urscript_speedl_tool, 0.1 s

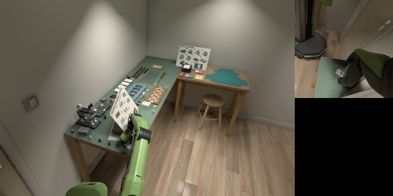R -126 1039 891, 5 100 5, -76 7 -64, 22, tips 15 21 124, 15 72 126, 6 44 74, -10 40 66. Base. Camera 1072, 1 57 82, 100 -2 0

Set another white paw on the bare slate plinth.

speedl(in_tool([-0.001, 0.000, 0.044, 0.04, -0.05, 0.02]), a=5)
rq_move(198)
set_thumb([0.000, 0.000, 0.000])
set_index([0.000, 0.000, 0.000])
set_middle([0.000, 0.000, 0.000])
set_ring([0.000, 0.000, 0.000])
set_base([0.000, 0.000, 0.00])
